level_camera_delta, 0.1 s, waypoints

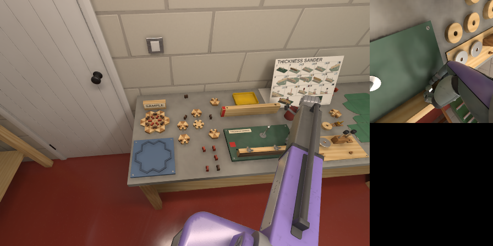R 547 785 461, -55 60 -59, 71 71 6, 7, tips 15 31 122, 15 68 123, 6 36 86, -9 32 79, -18 32 70. Base. Camera 831, 0 80 60, 100 0 0

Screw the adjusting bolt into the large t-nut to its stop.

R500500500500500501495t500503499i501494499m500500499r500499499l500500501 B500500500
